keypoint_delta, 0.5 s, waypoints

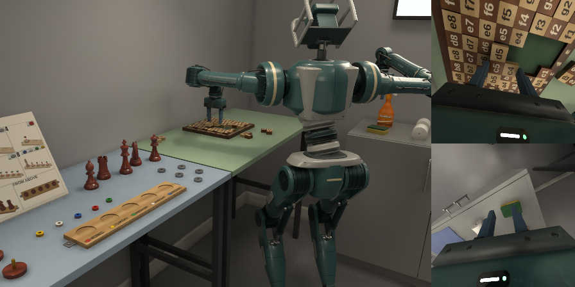R 818 361 1912, 1 100 1, -66 0 75, 34. L 4 517 1974, 0 100 0, 85 0 -53, 58. Base. Camera 1373, 1 31 95, 100 -2 0

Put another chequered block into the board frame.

R500500500 L499504499493500507512501495 B500500500
